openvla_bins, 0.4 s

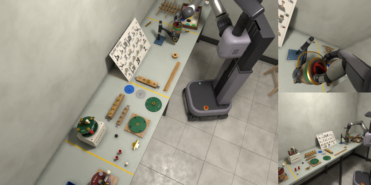R 300 -549 1758, 0 50 87, -33 -82 47, 51, tips 13 7 104, 20 69 105, 5 72 105, -8 34 55. Base. Camera 1515, 0 -50 -87

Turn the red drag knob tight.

129 123 130 128 128 128 146 128 128 128 128 128 128 128 128 128 128 128 129 128 128 128
